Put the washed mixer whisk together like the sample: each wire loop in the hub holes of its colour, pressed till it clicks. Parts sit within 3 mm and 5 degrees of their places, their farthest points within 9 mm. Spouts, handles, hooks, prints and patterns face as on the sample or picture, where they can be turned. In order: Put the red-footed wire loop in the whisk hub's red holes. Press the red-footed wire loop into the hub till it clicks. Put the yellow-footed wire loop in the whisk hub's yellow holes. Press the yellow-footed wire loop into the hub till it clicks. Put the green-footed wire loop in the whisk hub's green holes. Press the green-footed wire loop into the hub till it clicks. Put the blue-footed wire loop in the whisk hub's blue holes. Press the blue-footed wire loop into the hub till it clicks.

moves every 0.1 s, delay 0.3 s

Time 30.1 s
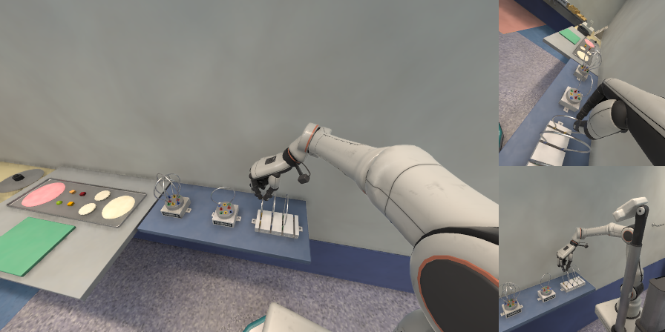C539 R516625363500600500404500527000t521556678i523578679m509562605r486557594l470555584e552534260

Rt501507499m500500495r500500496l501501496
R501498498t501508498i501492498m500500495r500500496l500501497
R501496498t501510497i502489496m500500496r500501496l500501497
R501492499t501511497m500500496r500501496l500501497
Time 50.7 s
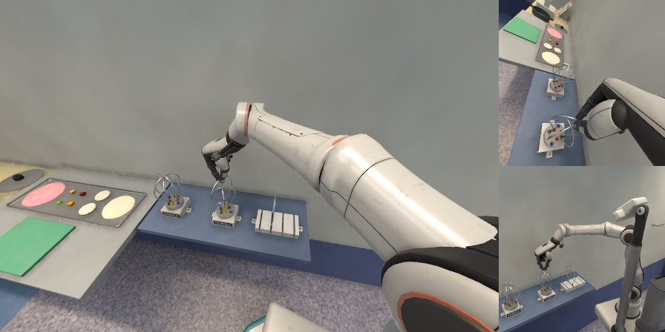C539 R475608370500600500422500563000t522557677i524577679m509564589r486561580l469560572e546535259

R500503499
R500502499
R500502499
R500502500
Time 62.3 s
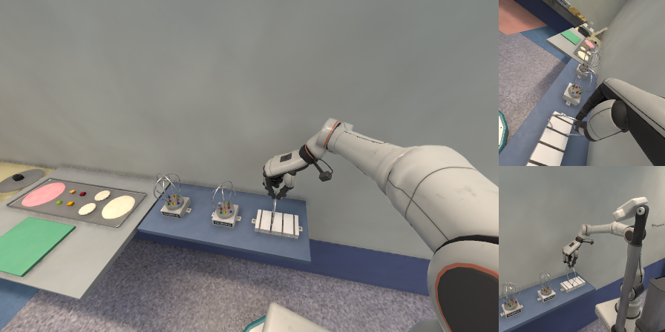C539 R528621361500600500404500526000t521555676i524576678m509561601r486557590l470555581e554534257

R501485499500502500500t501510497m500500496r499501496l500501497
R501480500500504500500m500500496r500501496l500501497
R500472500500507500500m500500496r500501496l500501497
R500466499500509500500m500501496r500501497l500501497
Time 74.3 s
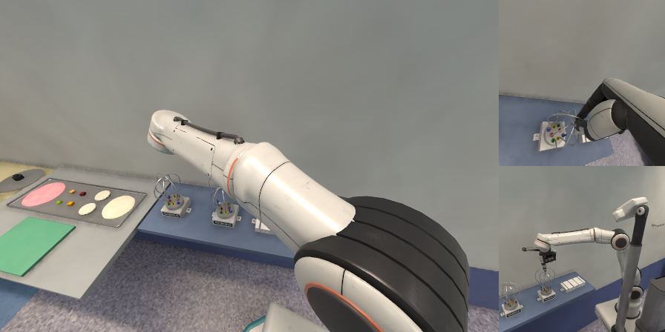C539 R476609369500600500565500576000t521559675i524573678m509564589r486561580l469559573e530539267

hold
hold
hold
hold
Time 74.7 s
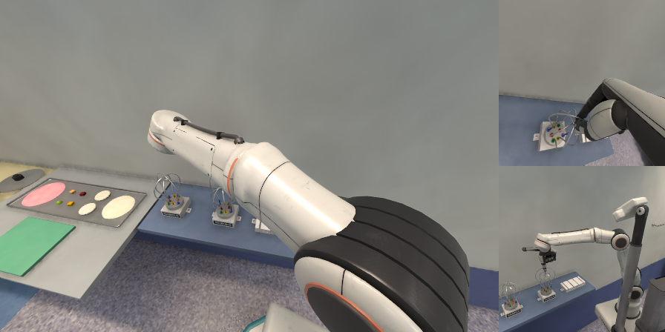C539 R476609369500600500565500576000t521559675i524573678m509564589r486561580l469559573e530539267

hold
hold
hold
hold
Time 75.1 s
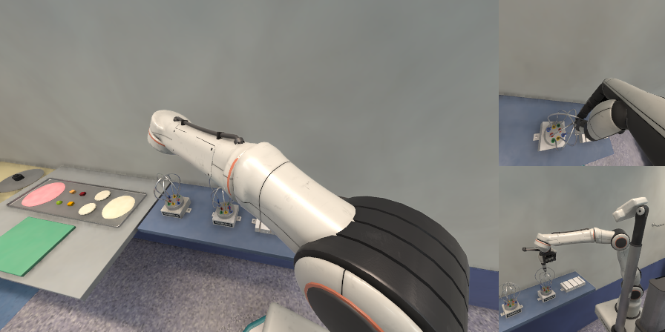C539 R476609369500600500565500576000t521559675i524573678m509564589r486561580l469559573e530539267

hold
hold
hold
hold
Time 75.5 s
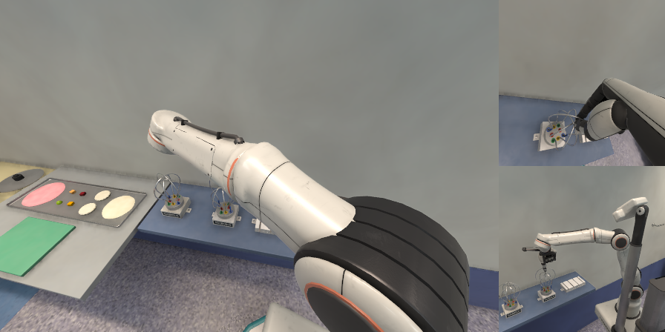C539 R476609369500600500565500576000t521559675i524573678m509564589r486561580l469559573e530539267

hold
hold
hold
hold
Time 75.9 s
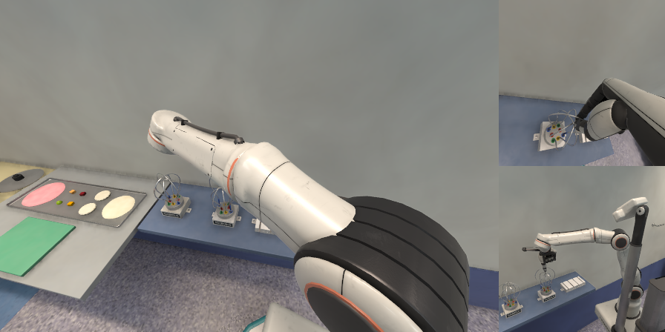C539 R476609369500600500565500576000t521559675i524573678m509564589r486561580l469559573e530539267

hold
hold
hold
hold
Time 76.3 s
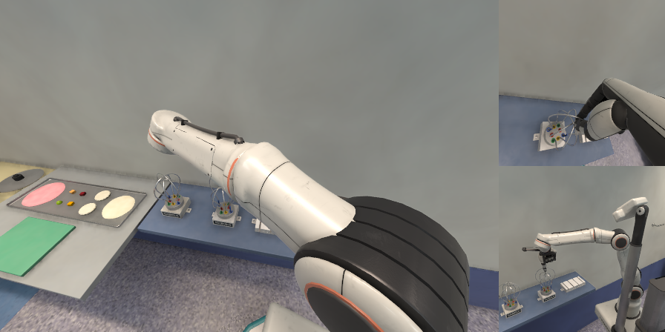C539 R476609369500600500565500576000t521559675i524573678m509564589r486561580l469559573e530539267

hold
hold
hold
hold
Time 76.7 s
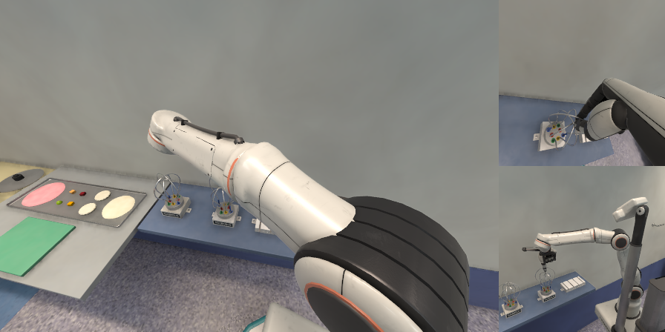C539 R476609369500600500565500576000t521559675i524573678m509564589r486561580l469559573e530539267

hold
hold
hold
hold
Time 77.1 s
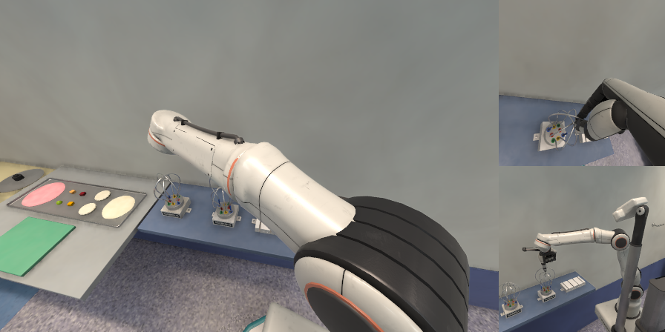C539 R476609369500600500565500576000t521559675i524573678m509564589r486561580l469559573e530539267

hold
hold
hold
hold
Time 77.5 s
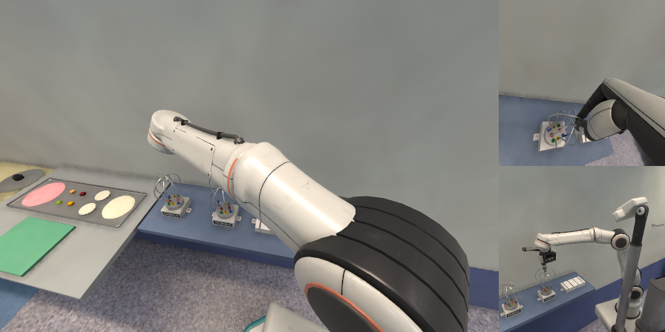C539 R476609369500600500565500576000t521559675i524573678m509564589r486561580l469559573e530539267

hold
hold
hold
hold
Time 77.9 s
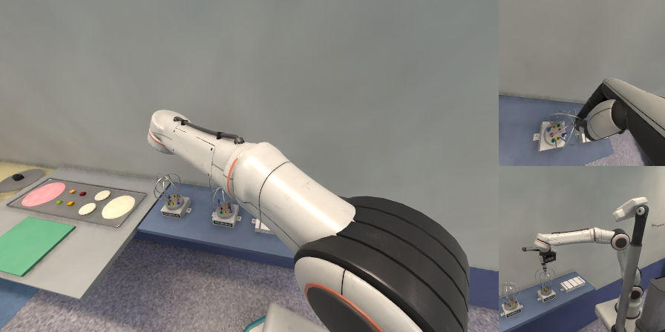C539 R476609369500600500565500576000t521559675i524573678m509564589r486561580l469559573e530539267

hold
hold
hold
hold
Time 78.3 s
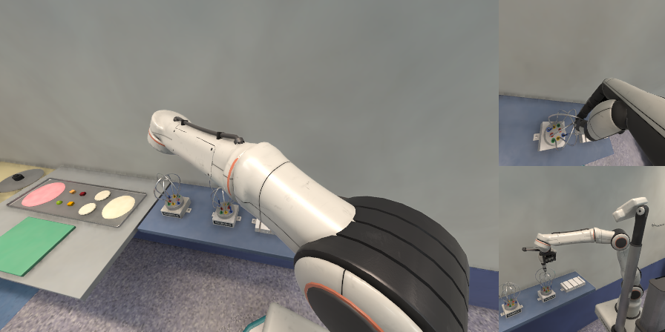C539 R476609369500600500565500576000t521559675i524573678m509564589r486561580l469559573e530539267

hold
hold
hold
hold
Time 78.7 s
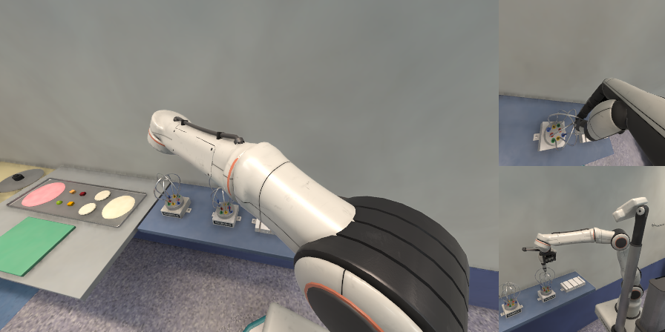C539 R476609369500600500565500576000t521559675i524573678m509564589r486561580l469559573e530539267

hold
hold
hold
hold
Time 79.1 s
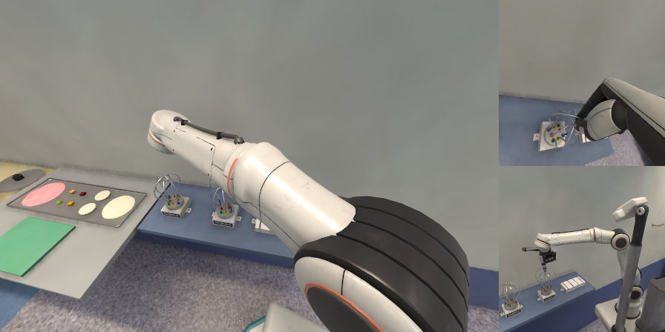C539 R476609369500600500565500576000t521559675i524573678m509564589r486561580l469559573e530539267

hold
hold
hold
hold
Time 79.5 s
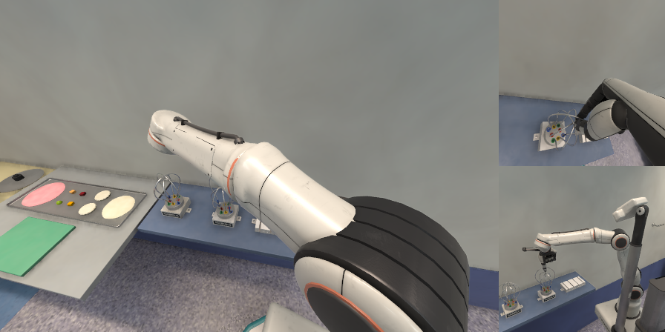C539 R476609369500600500565500576000t521559675i524573678m509564589r486561580l469559573e530539267

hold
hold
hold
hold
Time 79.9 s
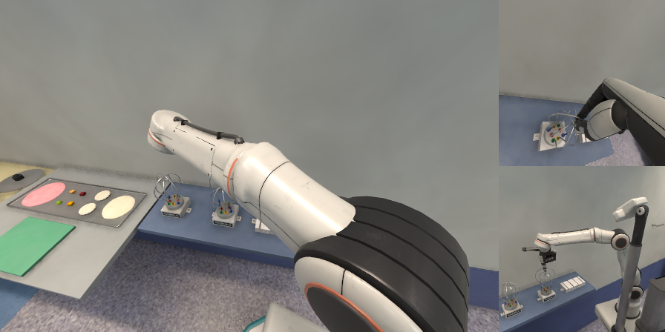C539 R476609369500600500565500576000t521559675i524573678m509564589r486561580l469559573e530539267

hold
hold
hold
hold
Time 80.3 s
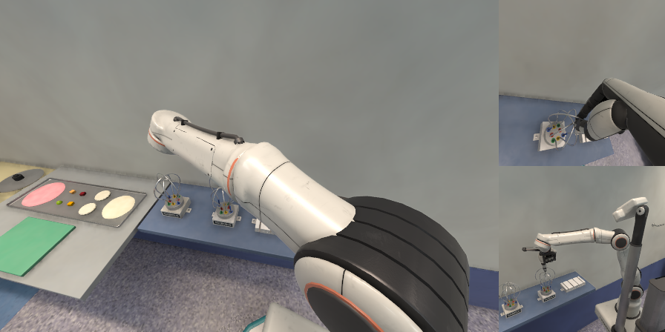C539 R476609369500600500565500576000t521559675i524573678m509564589r486561580l469559573e530539267

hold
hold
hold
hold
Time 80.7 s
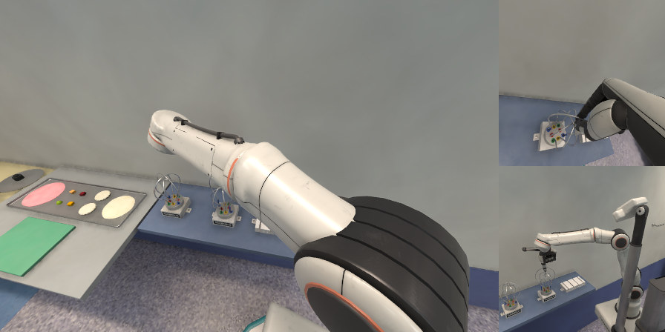C539 R476609369500600500565500576000t521559675i524573678m509564589r486561580l469559573e530539267

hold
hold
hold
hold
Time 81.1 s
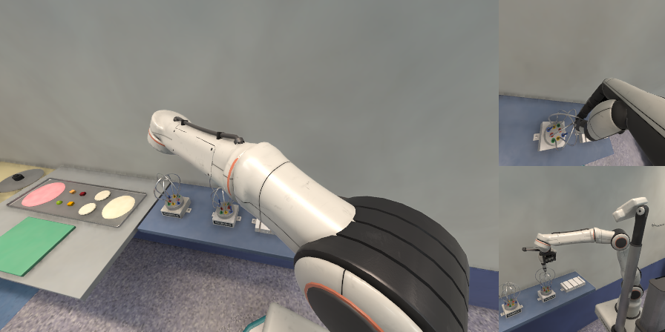C539 R476609369500600500565500576000t521559675i524573678m509564589r486561580l469559573e530539267

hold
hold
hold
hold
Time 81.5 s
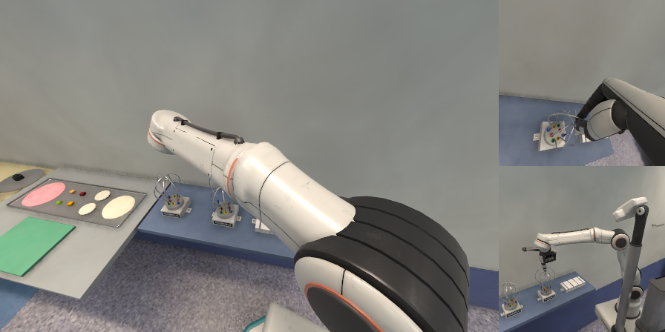C539 R476609369500600500565500576000t521559675i524573678m509564589r486561580l469559573e530539267

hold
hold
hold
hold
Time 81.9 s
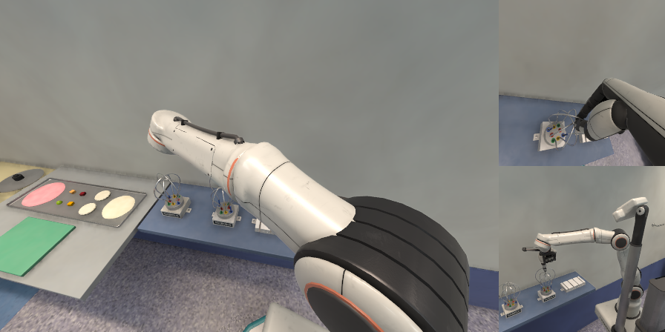C539 R476609369500600500565500576000t521559675i524573678m509564589r486561580l469559573e530539267

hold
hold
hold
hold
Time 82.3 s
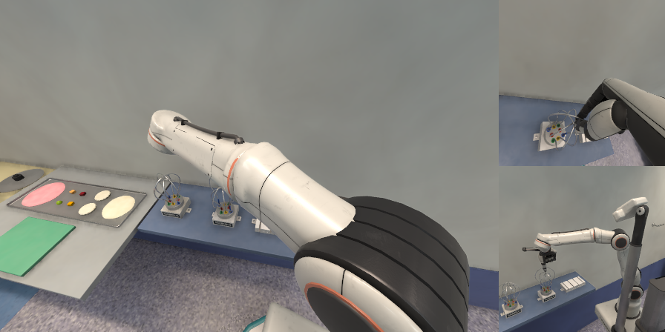C539 R476609369500600500565500576000t521559675i524573678m509564589r486561580l469559573e530539267

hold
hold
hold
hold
